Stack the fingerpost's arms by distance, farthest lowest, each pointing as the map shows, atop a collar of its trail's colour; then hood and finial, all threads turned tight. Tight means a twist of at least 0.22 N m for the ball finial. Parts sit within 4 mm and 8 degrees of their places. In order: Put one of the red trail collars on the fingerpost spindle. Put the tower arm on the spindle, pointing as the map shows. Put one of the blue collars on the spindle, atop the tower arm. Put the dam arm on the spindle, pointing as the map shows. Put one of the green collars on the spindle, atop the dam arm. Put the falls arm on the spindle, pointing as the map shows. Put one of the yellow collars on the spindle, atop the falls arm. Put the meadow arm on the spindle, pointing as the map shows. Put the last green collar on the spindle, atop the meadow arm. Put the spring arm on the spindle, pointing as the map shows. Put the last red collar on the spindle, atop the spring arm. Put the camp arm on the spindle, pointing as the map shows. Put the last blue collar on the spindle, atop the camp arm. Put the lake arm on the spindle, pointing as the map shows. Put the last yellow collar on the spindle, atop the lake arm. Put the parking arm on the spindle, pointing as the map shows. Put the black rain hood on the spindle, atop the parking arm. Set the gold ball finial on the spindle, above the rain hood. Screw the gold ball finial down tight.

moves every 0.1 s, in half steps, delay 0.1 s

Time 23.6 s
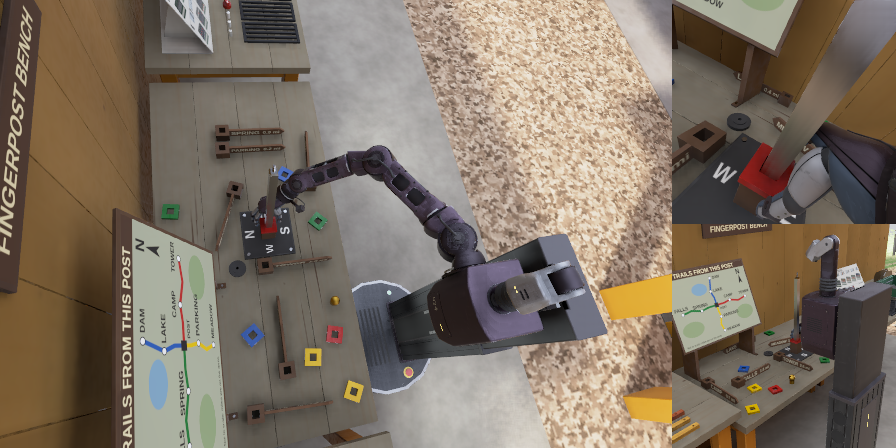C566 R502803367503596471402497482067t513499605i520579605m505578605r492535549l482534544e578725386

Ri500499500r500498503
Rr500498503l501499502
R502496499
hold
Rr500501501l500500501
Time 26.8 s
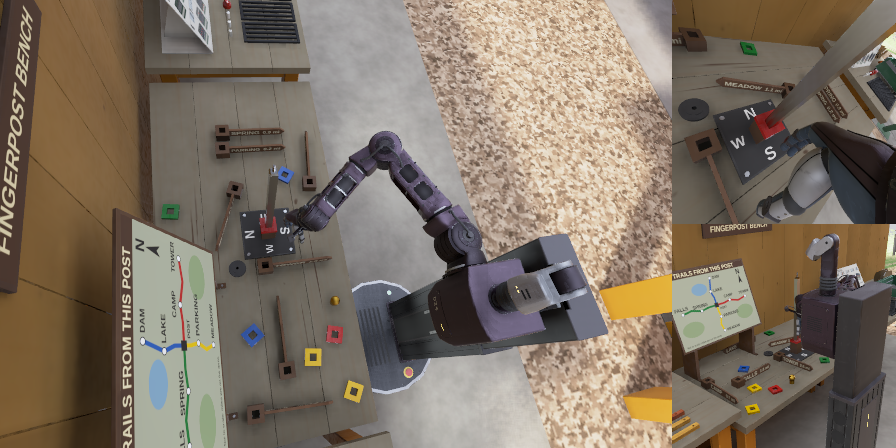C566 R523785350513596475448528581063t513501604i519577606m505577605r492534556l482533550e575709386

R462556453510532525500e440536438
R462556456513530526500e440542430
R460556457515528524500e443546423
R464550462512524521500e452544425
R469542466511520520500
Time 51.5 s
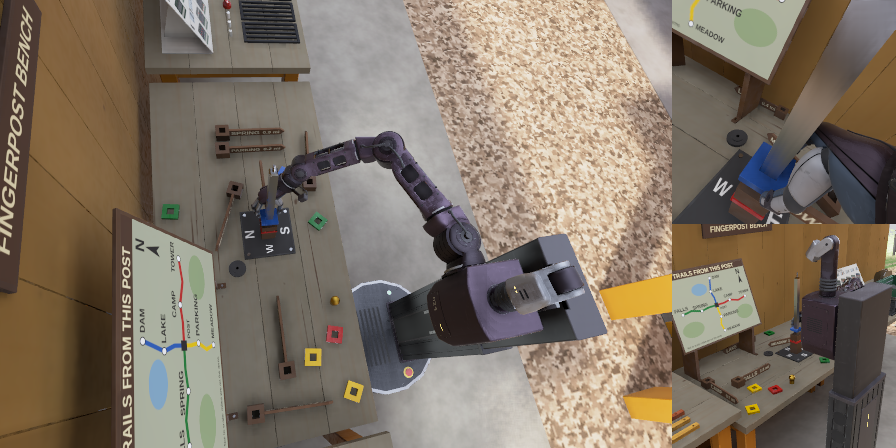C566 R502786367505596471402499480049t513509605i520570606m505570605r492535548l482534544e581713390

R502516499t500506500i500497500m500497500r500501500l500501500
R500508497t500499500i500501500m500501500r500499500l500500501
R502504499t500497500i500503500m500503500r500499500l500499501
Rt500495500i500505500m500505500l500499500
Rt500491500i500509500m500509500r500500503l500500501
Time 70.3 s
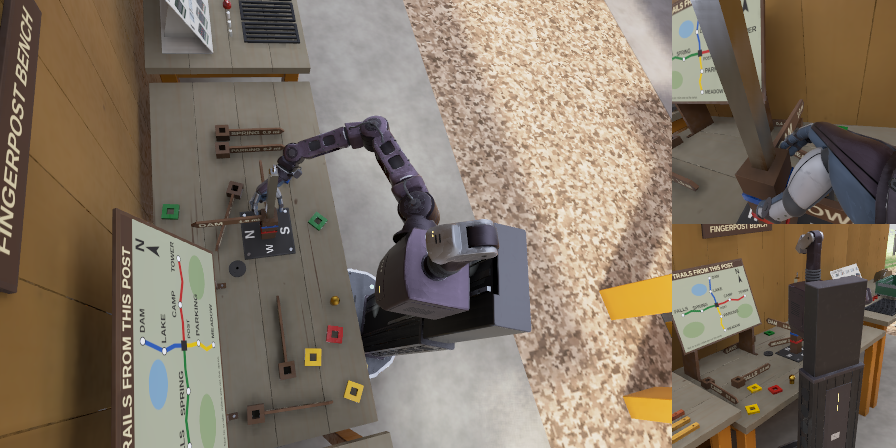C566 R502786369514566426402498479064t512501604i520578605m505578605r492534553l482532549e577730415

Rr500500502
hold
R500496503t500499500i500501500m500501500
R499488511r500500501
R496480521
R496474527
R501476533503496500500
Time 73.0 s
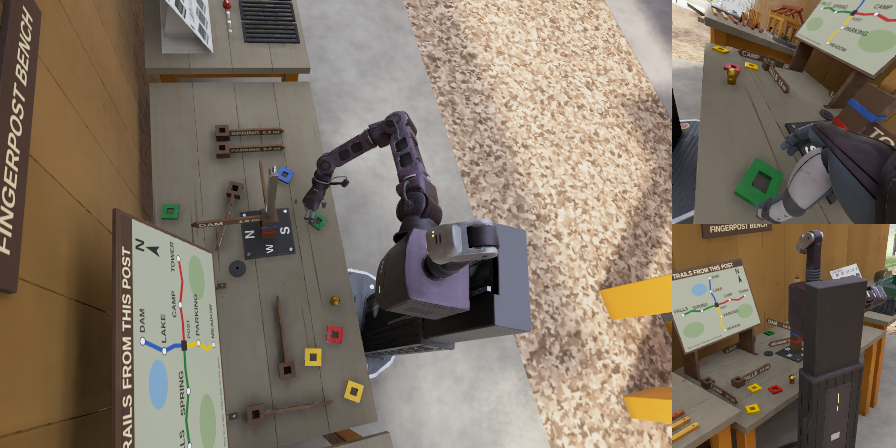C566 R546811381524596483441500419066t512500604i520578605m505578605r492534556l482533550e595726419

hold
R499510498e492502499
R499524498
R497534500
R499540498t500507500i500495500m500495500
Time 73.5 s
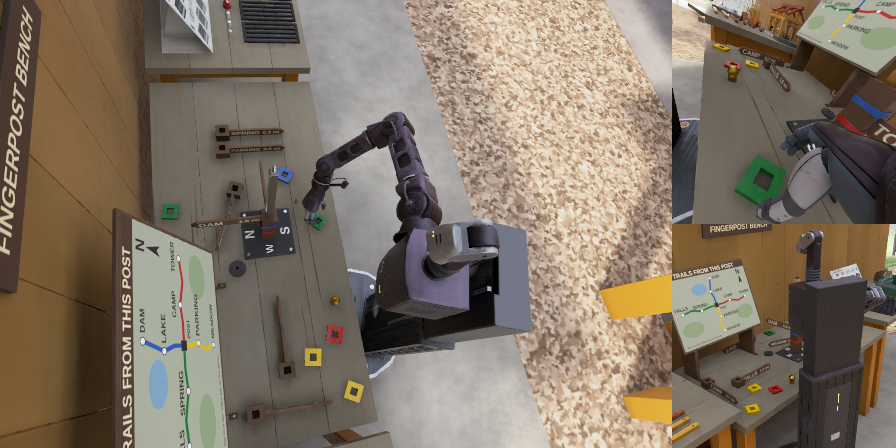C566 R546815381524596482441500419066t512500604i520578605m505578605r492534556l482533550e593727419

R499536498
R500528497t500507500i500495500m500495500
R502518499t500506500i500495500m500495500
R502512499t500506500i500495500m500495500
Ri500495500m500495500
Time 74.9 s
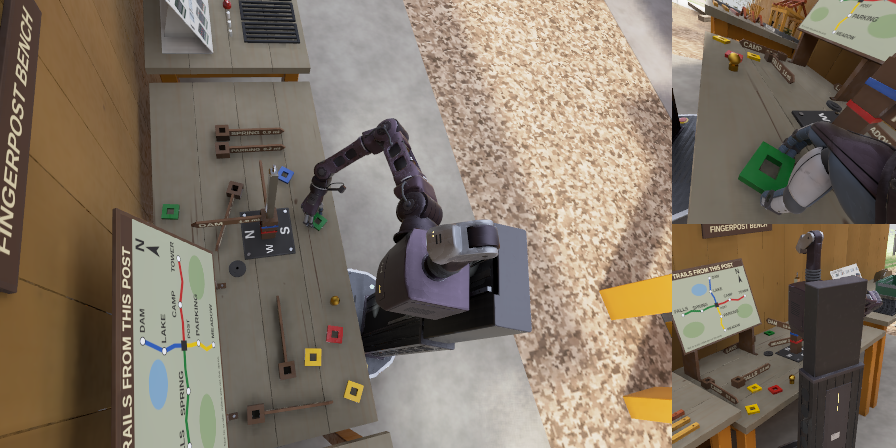C566 R546823381524596482441500419049t513509604i520571605m505571605r492534551l483533546e591733417

R502486499r500500498l500500498
R499470498
R499456498
R498450494r500501498l500501499
R496448488
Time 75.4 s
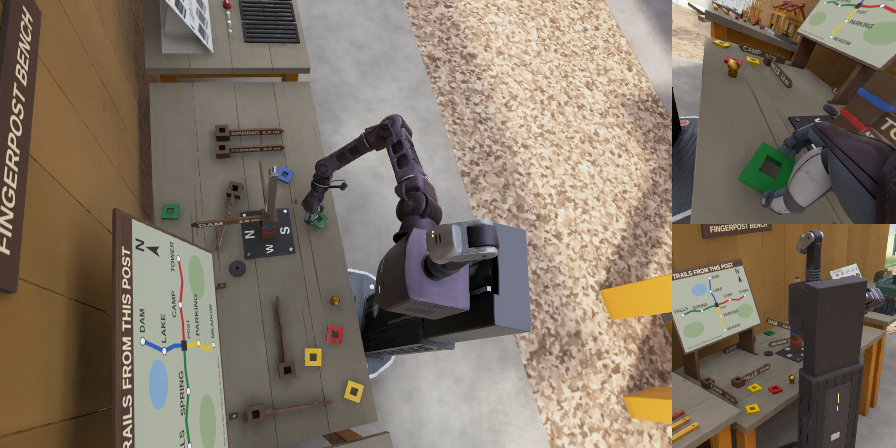C566 R546816381524596483441500419049t513509604i520571605m505571605r492534549l482533544e592729418

R490440478502502499500
R484426467502504499500
R478414456500506500500
R475408451499508498500r499501499l500501499
R473404447499508498500
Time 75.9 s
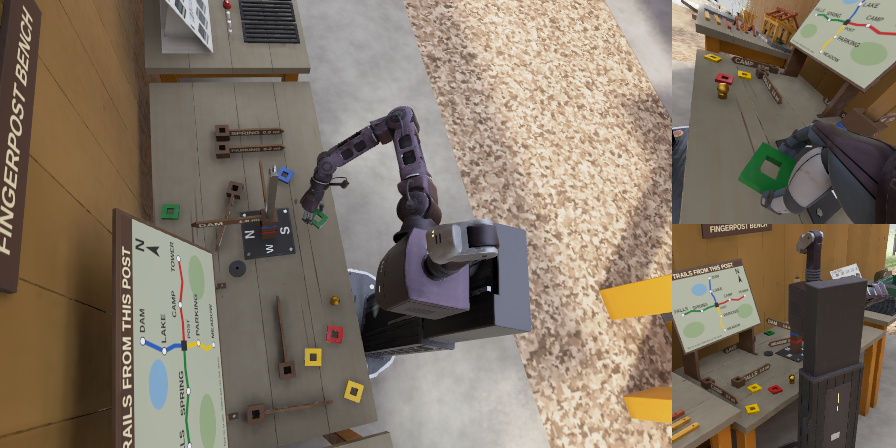C566 R542798373523596483439501421049t513509604i520571605m505571605r492535548l482534543e596721420

R472404446499508498500
R472404446502508499500
R472404446502508499500
R473404447499510498500
R473404447499510498500e469490500
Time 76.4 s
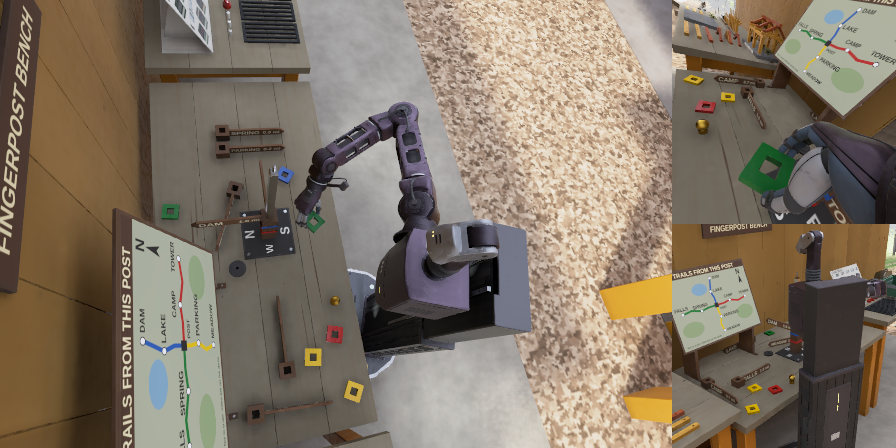C566 R535773360523596482434502425049t513510604i520571605m505571605r491535547l482535543e594717420

R470402447499510498500e456490497
R470404450499510498500e449486495
R469402453499512498500e444484491
R470402457500512500500e443484490
R470398460500514500500
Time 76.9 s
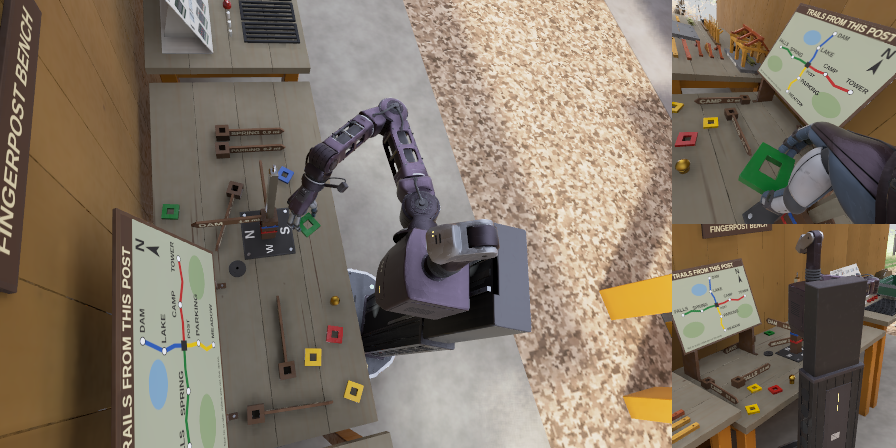C566 R528748348522595480427502432049t513510604i520571605m505571605r491535547l482535543e583714419

R468398464500516500500
R466396474500520500500
R463396483501522502500
R463398496501526502500e470440486
R462398507501528502500e486422486
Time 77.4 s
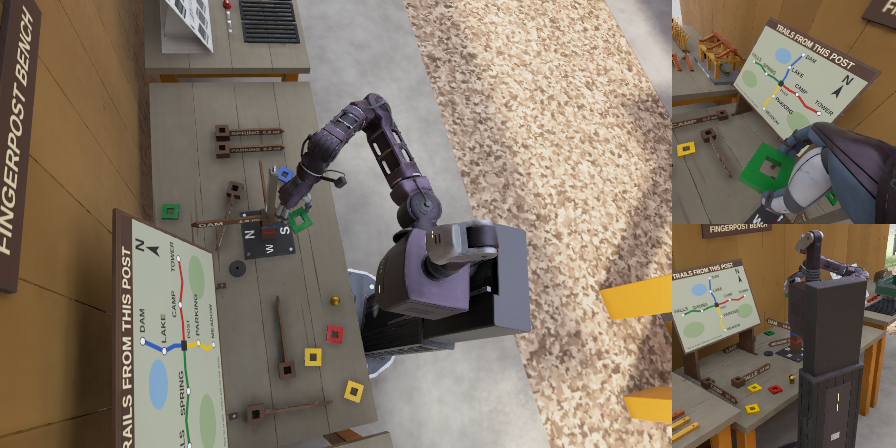C566 R519721341518596477416502445049t513510604i520571605m505571605r491535547l482535543e567707415

R461398524500532503500e503418487
R461404537500532503500e515426490
R460416553500530503500e523438494
R462432564498528501500e530448496
R467456571498524501500e534464501
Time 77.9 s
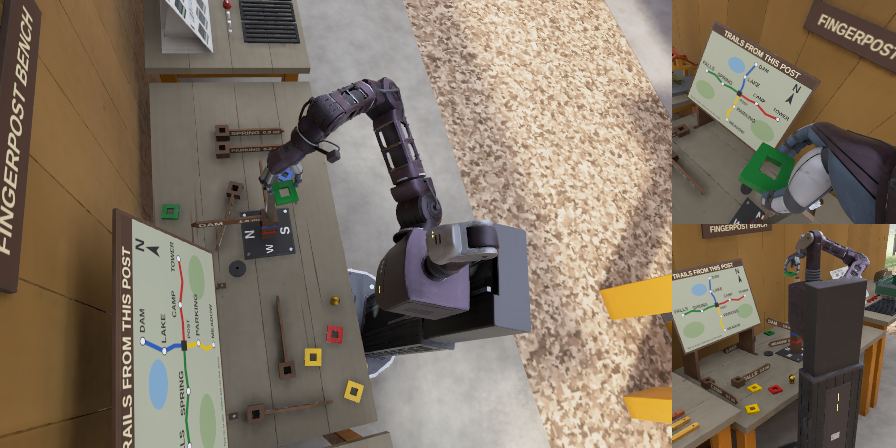C566 R508697350510596473405501470049t513510604i520571605m505571605r491535547l482535543e568688412

R475482567500516503500e532480505
R483502555500510503500e528496509
R490514542
R494514528
R497512515
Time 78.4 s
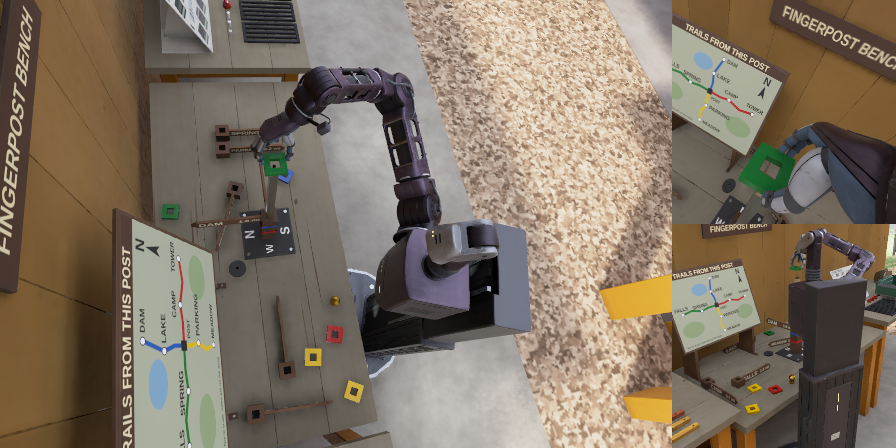C566 R503695365506596471402500480049t513510604i520571605m505571605r491535547l482535543e575683413

R499506506
R500502500502502499500
hold
hold
hold
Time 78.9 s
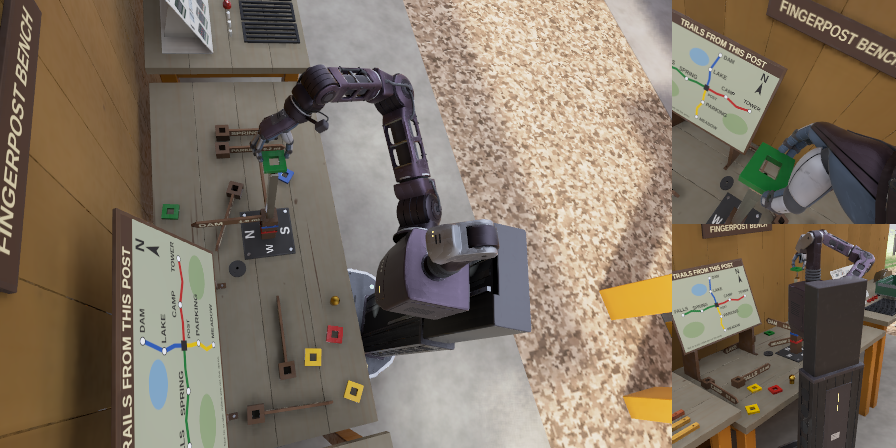C566 R502697367506596471402501481049t513510604i520571605m505571605r491535547l482535543e575684413

hold
R502500496
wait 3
R503512497497500503500
R506526498495500504500
R504536499
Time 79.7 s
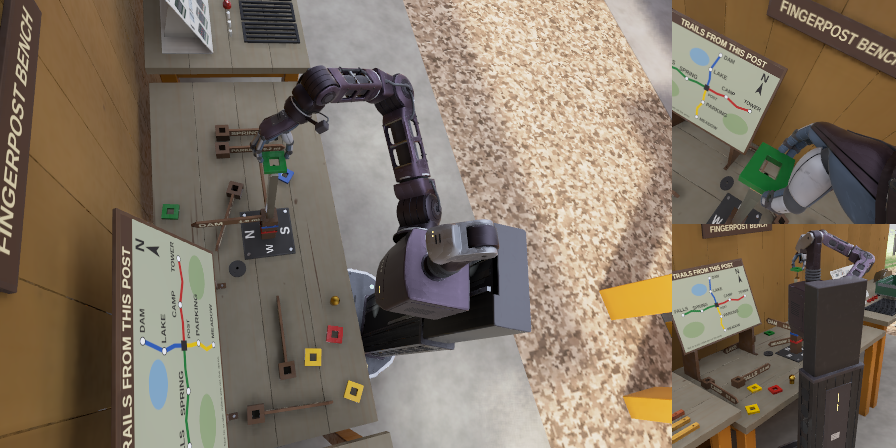C566 R502698367505595471402500481049t513510604i520571605m505571605r491535547l482535543e576685414

R503538497498500501500
R500532497
R500522497
R500516497
R500514497
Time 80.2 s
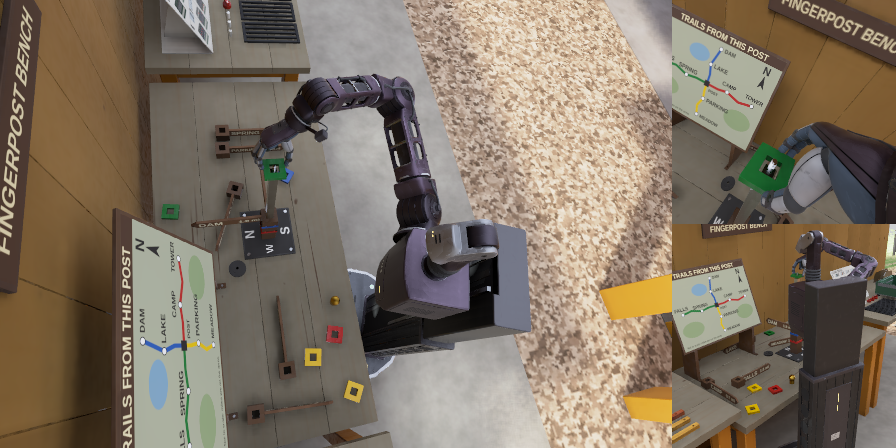C566 R503706367504595469402498481049t513510604i520571605m505571605r491535547l482535543e578690416

R500518497
R500528497
R500544497
R502560499
R502578499e518524509
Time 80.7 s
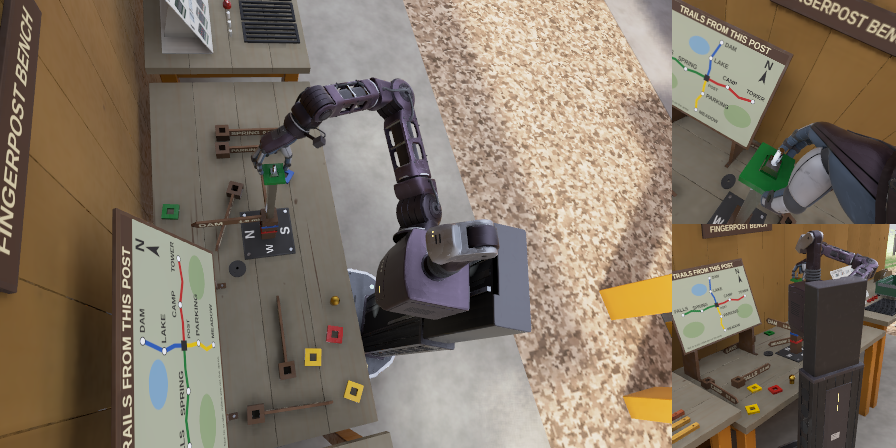C566 R503713367504595469402498481049t512510604i520571605m505571605r491535547l482535543e579693417

R500594497
R500600497
R500604497
R502606499
R503606497
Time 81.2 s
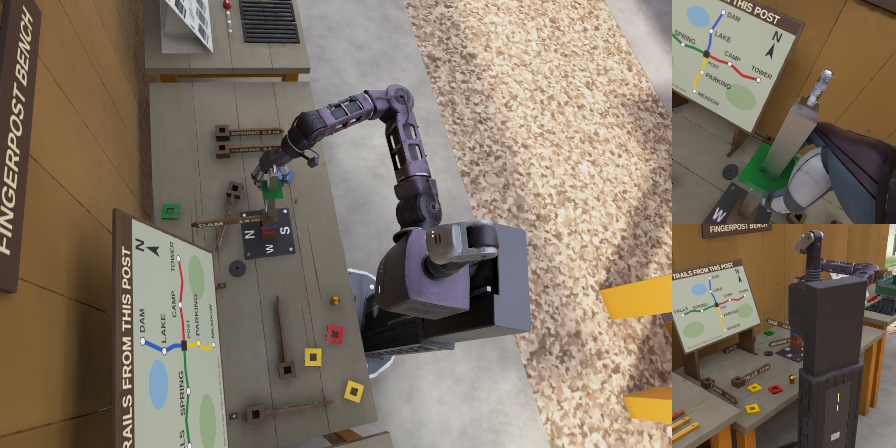C566 R502736367504595469402498481049t512510604i520571605m505571605r491535547l482535543e581700419

R502604499
R500604497e493524501
R502596499e489518499
R502584499
R502570499
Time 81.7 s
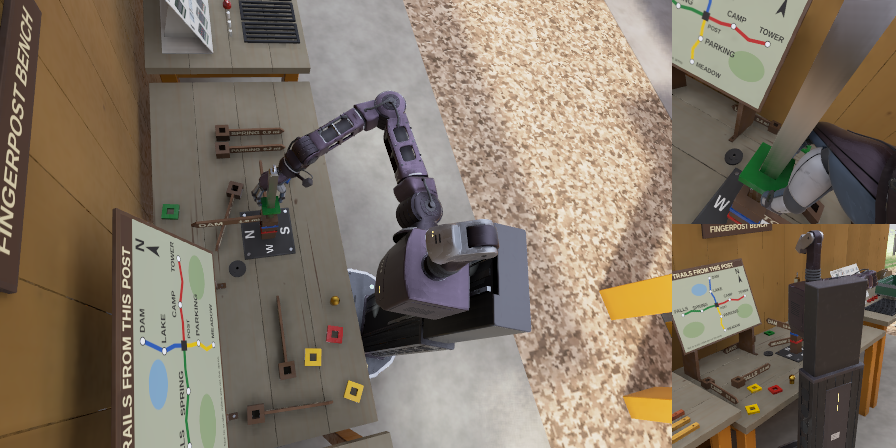C566 R503763367504595469402498481049t512510604i520571605m505571605r491535547l482535543e580707419

R500556497
R502540499
R502528499t500518497i500491499m500492499
R502518499t500506500i500497500m500497500
R500510497t500499500i500501500m500501500
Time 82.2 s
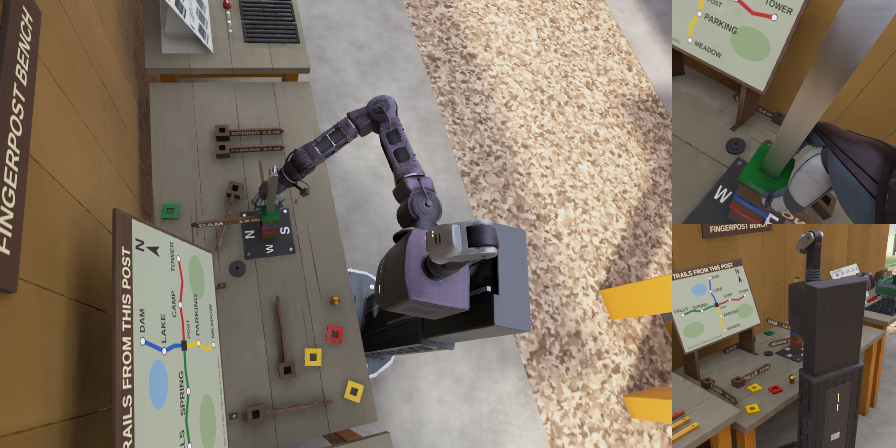C566 R503777367504595469402498481049t512510604i520571605m505571605r491535547l482535543e577711418

Rt500497500i500503500m500503500
Rt500495500i500505500m500505500
Rt500490500i500509500m500509500r500500503l500499503
Rt500492500i500505500m500505500r500499503
Rt500496500i500502500m500502500r500500505l501498505
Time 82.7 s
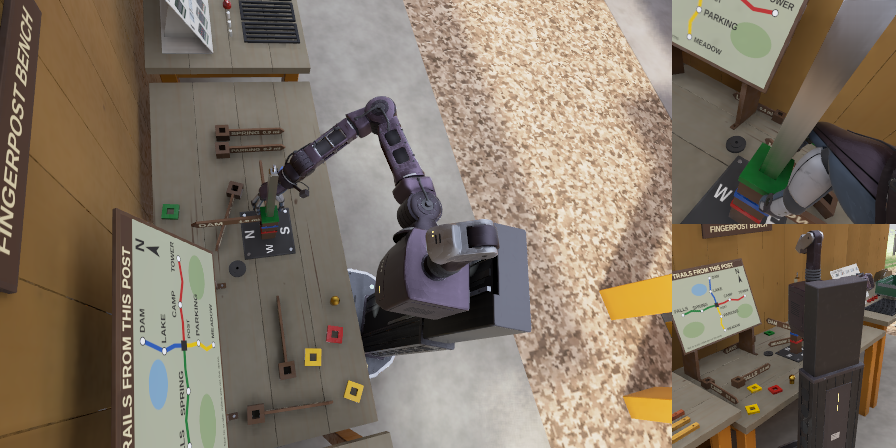C566 R503779367504595469402498481060t512504605i520577605m506577605r491535547l482535543e576712418

R501496502r500500504l500500503
R499490508l500500503
R496480521
R494468533r500500502
R497464538l501500501
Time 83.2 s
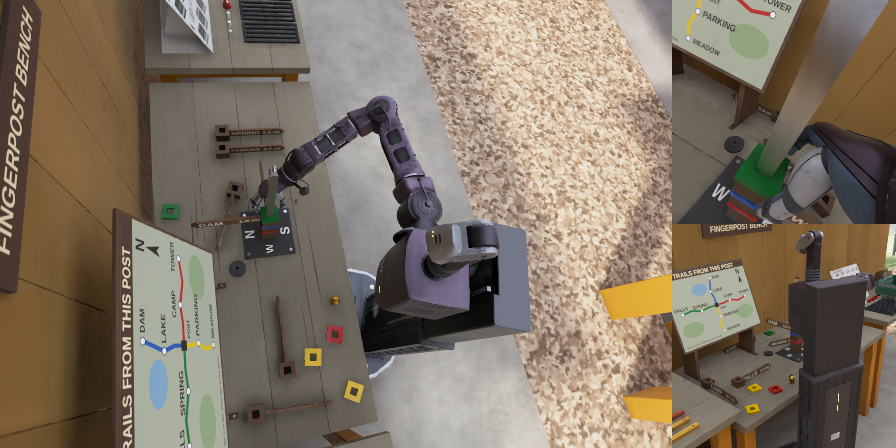C566 R502777368504595469402498481067t512500605i520579605m506579605r491535553l481534548e577711418

R504466533
R521474532496498498500r500499501
R544482532492494496500l500499501
R566488531491492495500t500503500i500499500m500498500
R581494530489490493500t501511501i500495501m500495500r500500499l500500499
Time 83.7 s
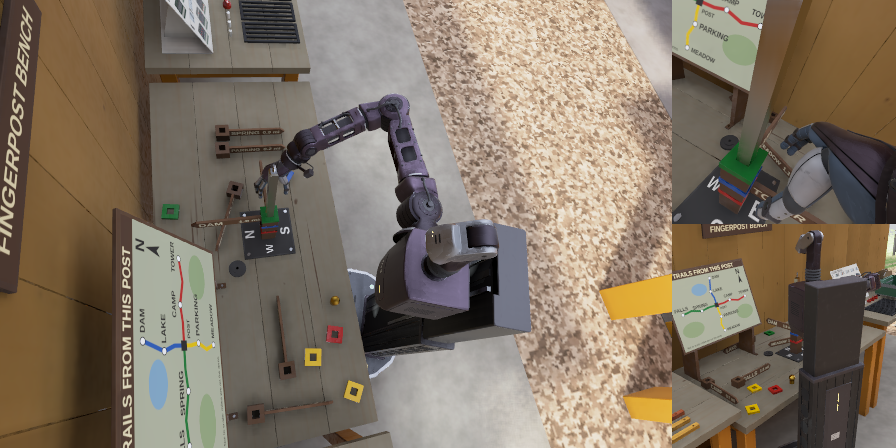C566 R506769379506594467402499480067t512500605i520579605m506579605r491534555l482533549e586710420

R580500525488488494500t500505500i500498500m500498500r501500500l501500500
R566504518488488494500t500498500
R550504514491492495500m500502500r500500501
R533504509493494495500
R518502503
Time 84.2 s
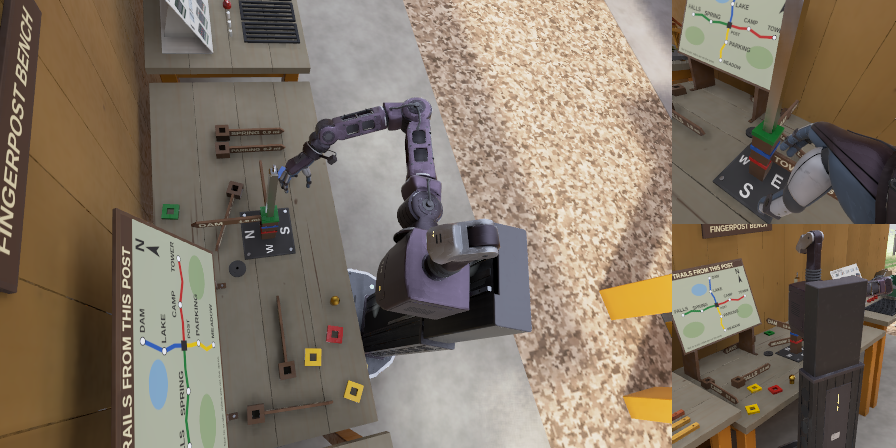C566 R523769385513590459404501472060t513504605i520576606m505576605r492534555l482533550e603711421

hold
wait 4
R499500498
hold
hold
B499500501
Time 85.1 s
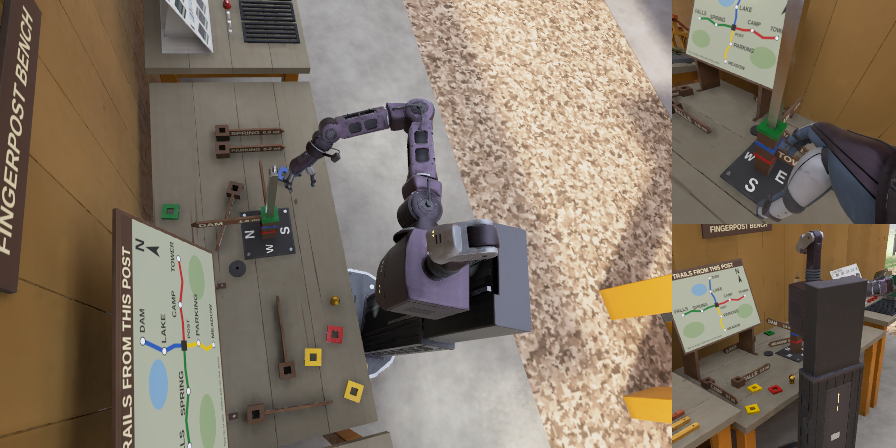C566 R526769386515589457405502470063t512501605i520577605m506577605r492534555l482533550e604711421

B491503508
B477508522
B462513535
R509494492 B453516543
B451516545
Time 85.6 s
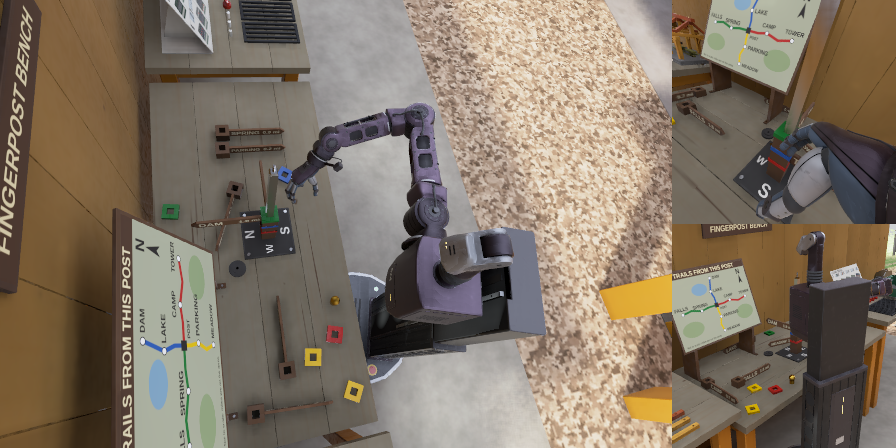C566 R530770375518589459407502463063t512501605i520577605m506577605r492534555l482533550e606711416

B457514540
B470510528
B486505514
B497501508
B501501512
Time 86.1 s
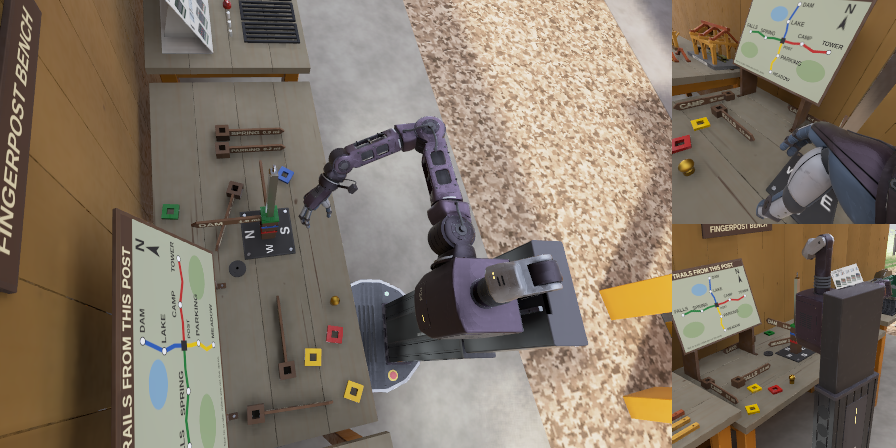C566 R540769358522589461411501453063t512501605i520577605m506577605r492534555l482533550e609711406

B500503524
B498505535
B497507545
B497508554
B497509562
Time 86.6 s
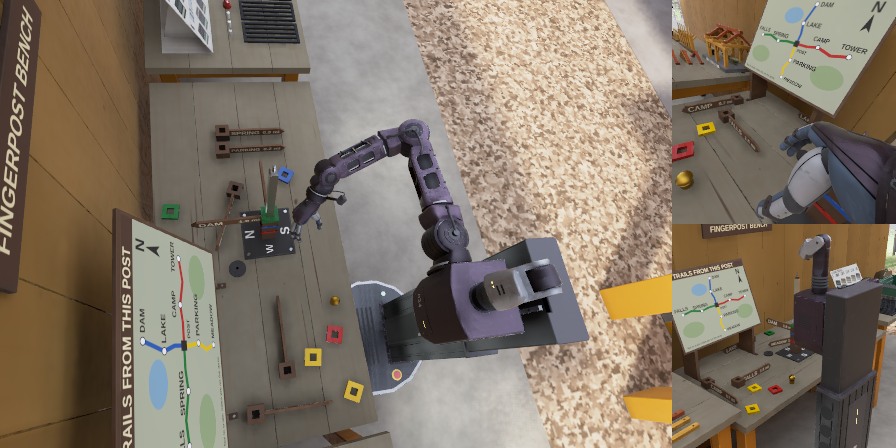C566 R532769344527589464418502443063t512501605i520577605m506577605r492534555l482533550e599711401

B496510569
B495511574
B495511578
B495512581
B495512581
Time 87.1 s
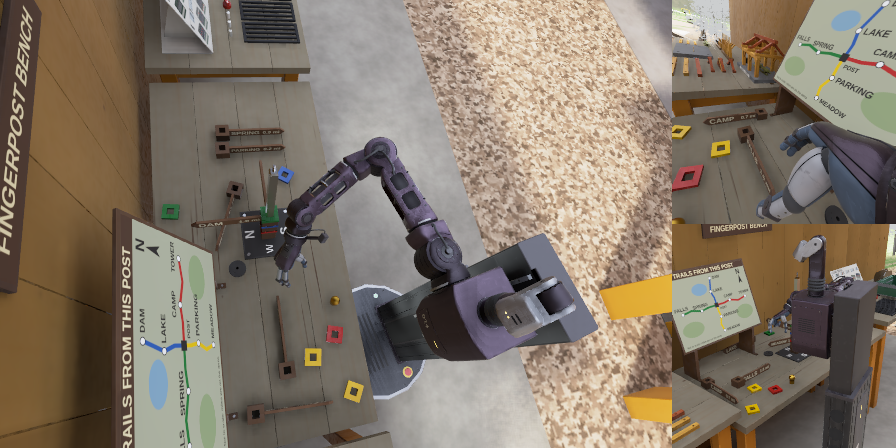C566 R525770314535589471433502425063t512501605i520577605m506577605r492534555l482533550e574711383

B495512580
B495511580
B496511576
B496510572
B496509564
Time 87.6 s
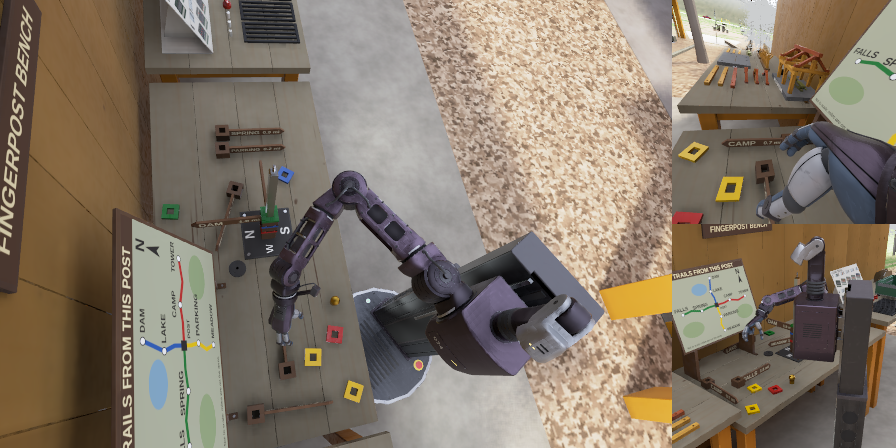C566 R526770271542589483460502408063t512501605i520577605m506577605r492534555l482533550e552711356

B497508557
B498507549
B498506539
B498504529
B499503518
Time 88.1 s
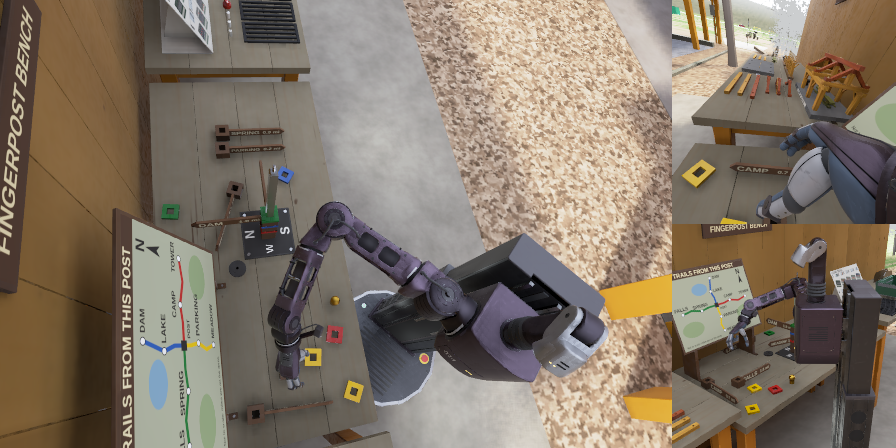C566 R533770248544589492478502403063t512501605i520577605m506577605r492534555l482533550e543711334

hold
hold
hold
R499506496502496499500 B500500501
R494514492502492499500
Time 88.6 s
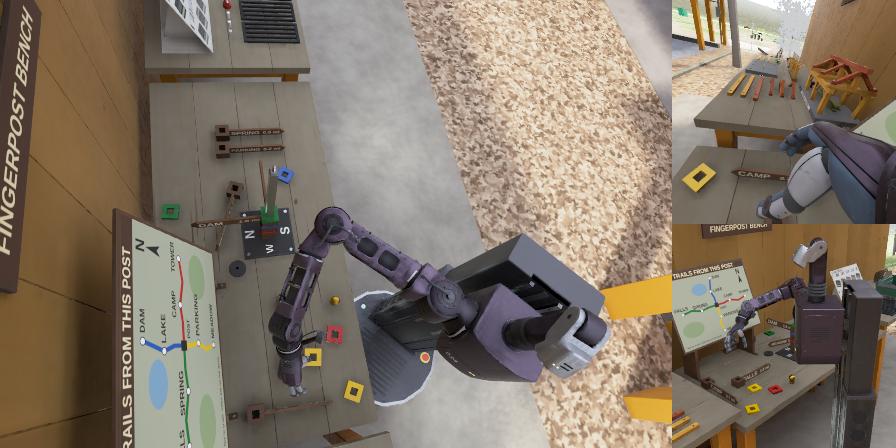C566 R534770245545589492480502402063t512501605i520577605m506577605r492534555l482533550e542711330

R486528486503484497500
R479544484505478496500
R473570486505472496500
R470590491502470496500
R471600503499472496500
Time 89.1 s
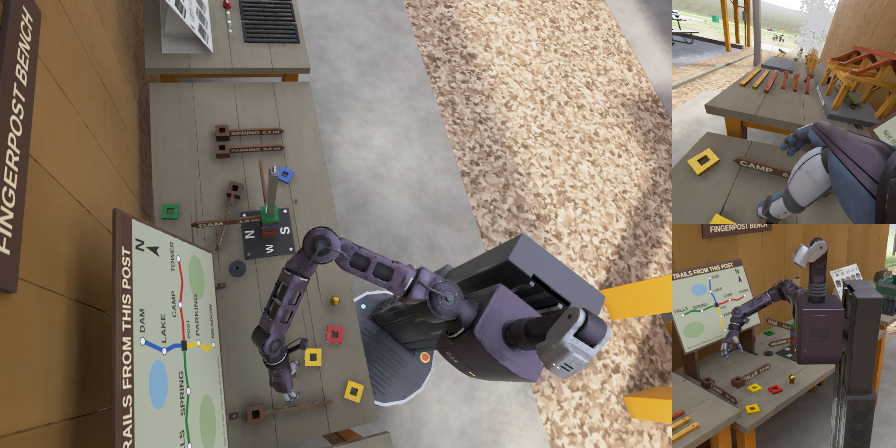C566 R529782243548588504498505400063t512501605i520577605m506578605r492534555l482533550e535713318

R476598512496476498500
R481586518494482499500
R487572519493486501500e502558468
R491554515496492501500e508552481
R493540511498494501500e509542485
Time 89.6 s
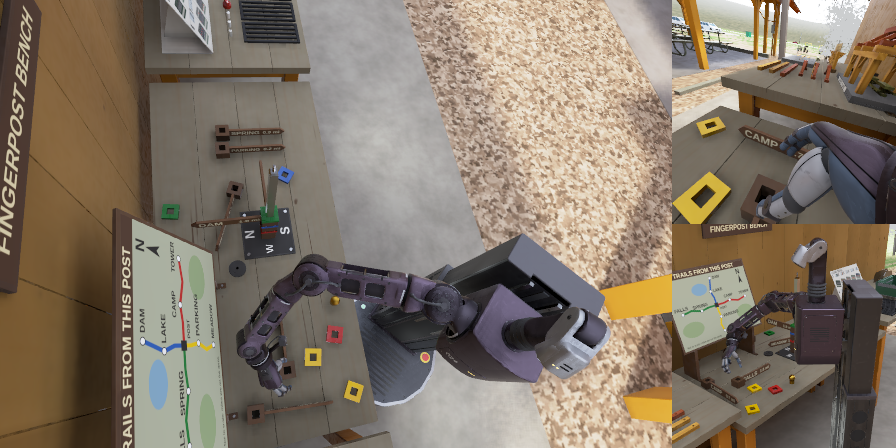C566 R523804246549586509516501401063t512501605i520577605m506578605r492534555l482533550e532726303

R497524505e505526491
R500514503
R501506502500500500500
R501500502
hold
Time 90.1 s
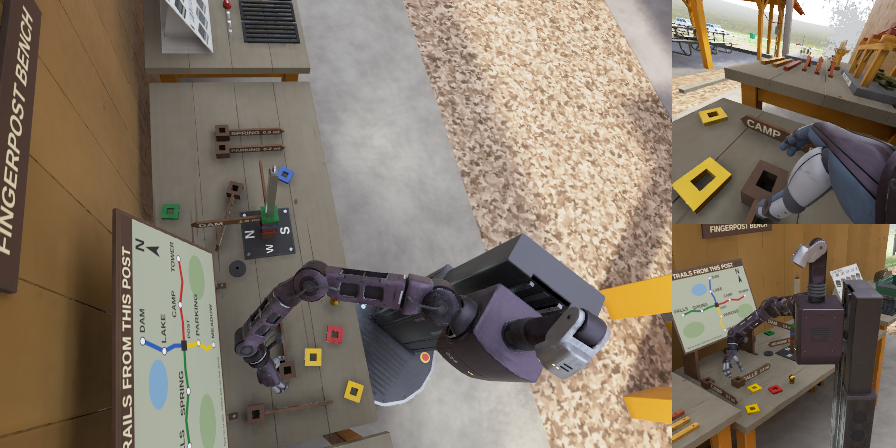C566 R522809247549587509518500402063t512501605i520577605m506578605r492534555l482533550e533732301

hold
hold
hold
R501498502
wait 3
R502510499
R502522499
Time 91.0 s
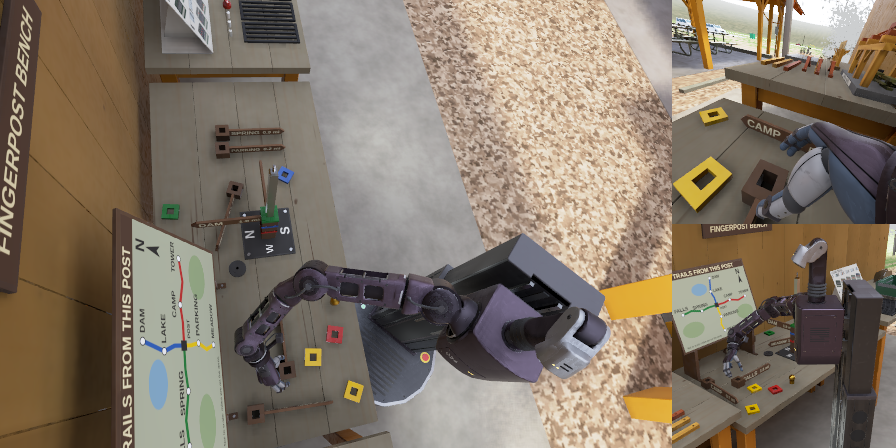C566 R522809248549587509518500402063t512501605i520577605m506578605r492534556l482533550e533732301

R503534497e509534485
R503538497t500503500i500495500m500495500e513540484
R503536500e513536484
R503528500m500495500e510528484
R503520500t500503500i500495500m500495500e507520489
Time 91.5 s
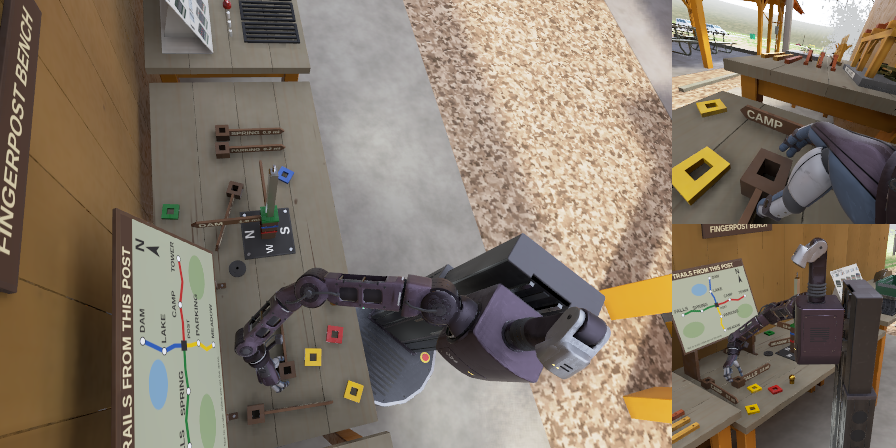C566 R522817247549586509518500402058t512503605i520573605m505574605r492534555l482533550e535739297

R501512502t500503500i500495500m500495500e505514493
Ri500495500m500495500
R502500499t500503500i499500500m500495500
Rt500503500i500501500m500495500
Rm500497500
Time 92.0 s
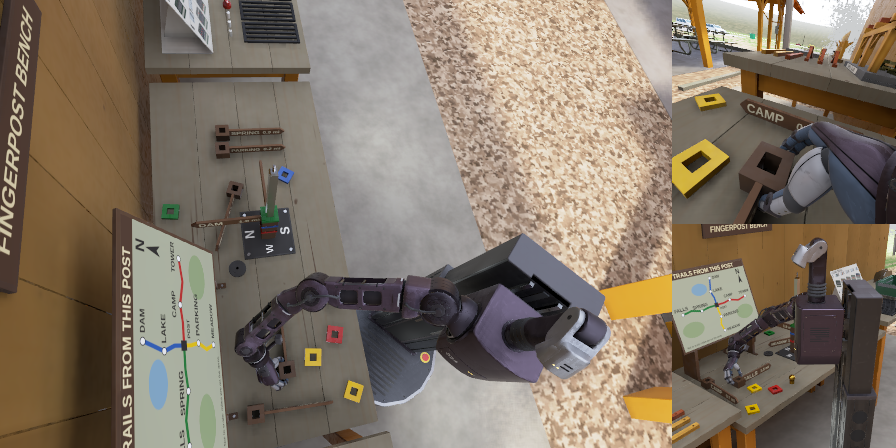C566 R522820247549587509518500402049t513506605i520568605m505567606r492534556l482533550e536742296

Rt501516499i500491499m500492498r500500499l500500499
Rt502535492i499481497m499484495r500500497l500500498
Rt504547483i498475494m499477491
Rm499477491l501500498
Rt505547481i497474493m499473490r500500498l501500498
R501492502r500500498
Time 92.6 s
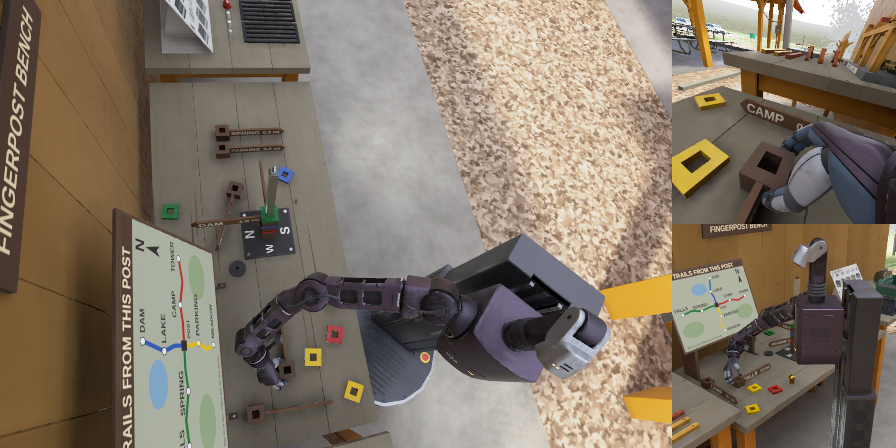C566 R522820247549587509518500402043t512510605i520566605m505566605r492534553l483533548e536742296

R503482500r500500498l500500498
R502470499
R499460496500502500500m500474490r500500498l500500498
R491448489500508500500
R485438479503516500500
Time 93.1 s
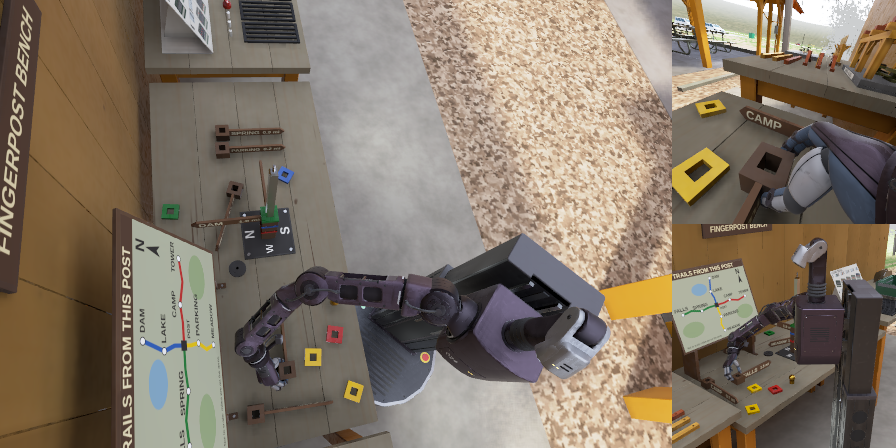C566 R522814247549587509517500401043t512509605i519565605m506565605r492534550l482533545e535739299

R476426468504526499500r500501498l500501499
R467412460506532498500
R463404455506536498500
R461400452506538498500
R462402451506540498500e491454505
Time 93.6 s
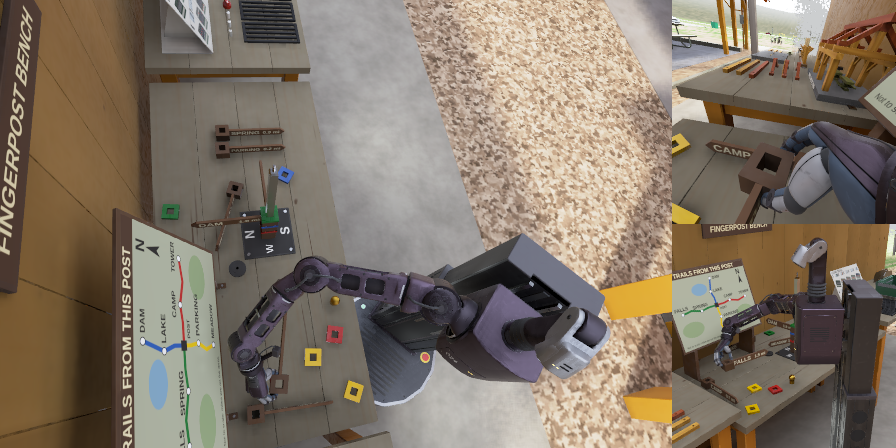C566 R514793237551586500491505400043t512509605i520565605m507565605r492535548l482534544e533728304

R464402452506540498500e491456502
R463402455506540498500e492462496
R464406459505540496500e495464497
R465408464502540496500
R466408468502540496500
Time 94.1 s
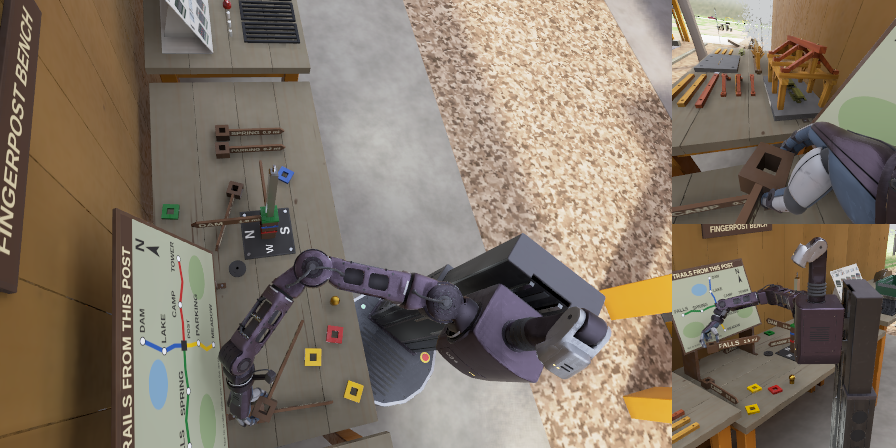C566 R504769225550585486458510410043t512509605i520565605m507565605r492535548l482534544e531718305

R469408471500540497500
R471412474502540499500t507548481i498475493r499501499l500501499
R472414479500540500500
R474414480499540498500
R473416483497540500500
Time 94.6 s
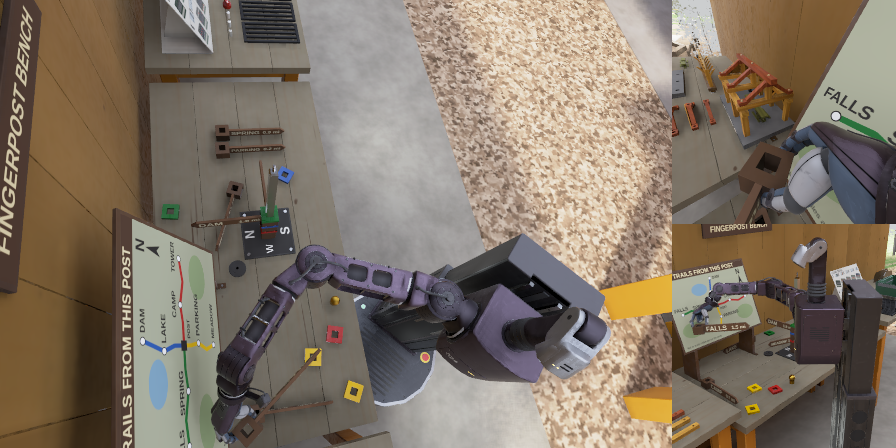C566 R495746218543585469429511430043t512509605i520565605m507565605r491535547l482535543e530710304

R475416485498540501500
R477418485498540501500e499466486
R477416488498540501500e499462483
R477418490498540501500
R478418492498540501500
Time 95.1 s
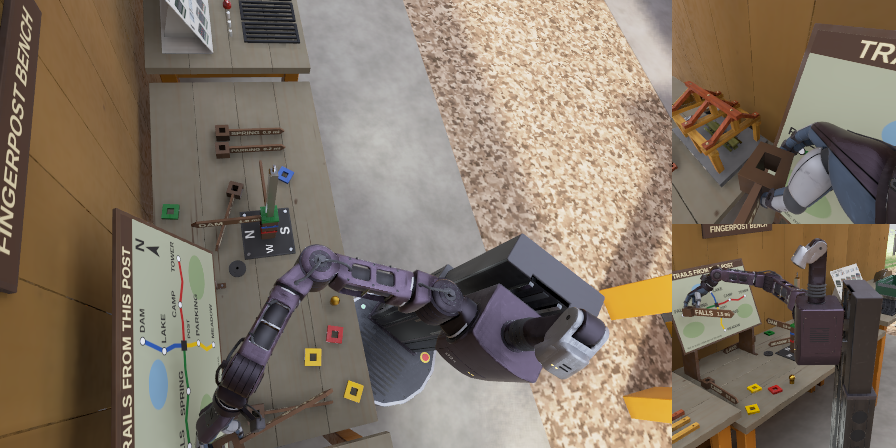C566 R487725214529585455409510459043t513509605i520565605m507565605r491535547l482535543e530702301

R481424492500540503500
R481426492498538504500
R485436494498532504500
R489446496500526503500
R492458499500520503500
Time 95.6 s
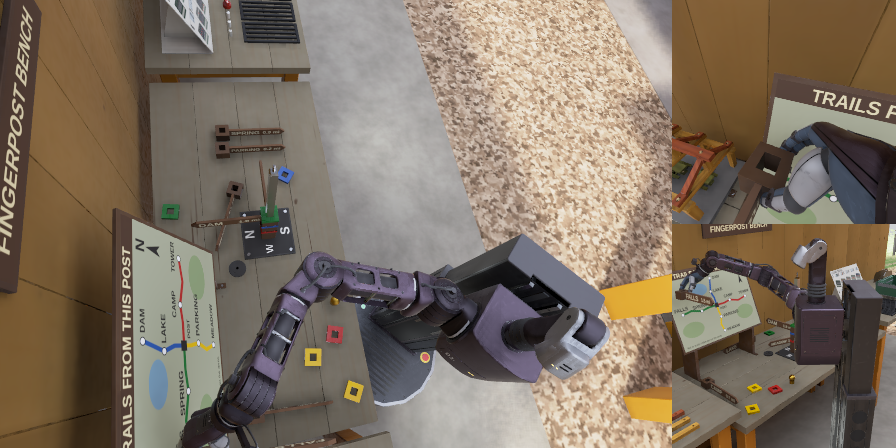C566 R481708212511584448401507490043t513509605i520565605m507565605r491535547l482535543e530694294

R496472498498514501500
R499484498498508501500
R502492499
hold
Rt507548480m497474489r500501500
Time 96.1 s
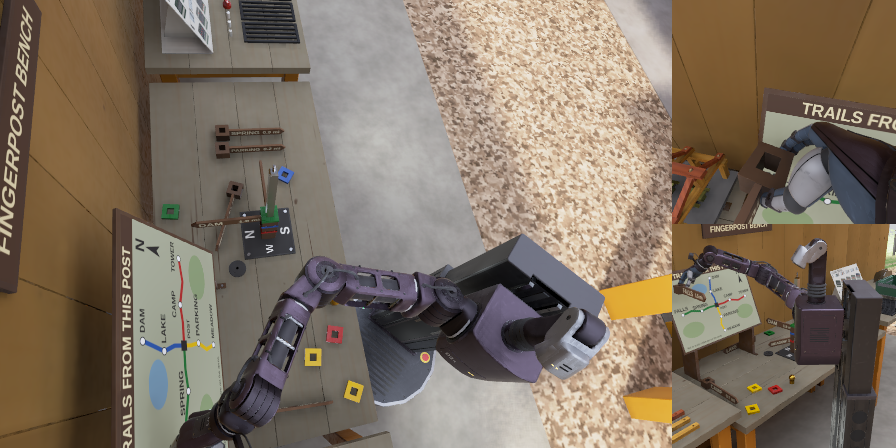C566 R479703211506584447400506499043t513509605i520565605m507565605r491535547l482535543e531691291

hold
hold
hold
R504498502
R507498502t503548480m500475490
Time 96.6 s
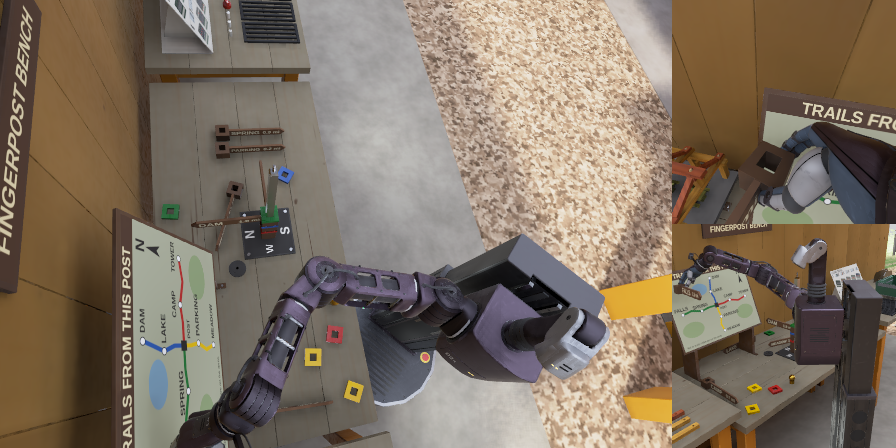C566 R479703211506584447400506499043t516509605i519566605m504565605r491536547l482535543e531691291

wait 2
R503496500
hold
Rt502548480 B500500499
B499502493
B498504483
